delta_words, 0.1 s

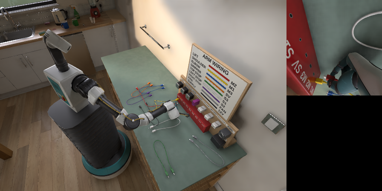R 206 997 833, 22 8 97, -9 99 -6, 2, tips 17 34 125, 17 57 126, 7 46 62, -10 43 55, -22 42 51. Base. Camera 1039, -5 72 69, 100 6 0

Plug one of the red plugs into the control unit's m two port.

R right 0 tipaway 0 close 2t501515496i502485494m500500500r500500500l500500500 B500500500
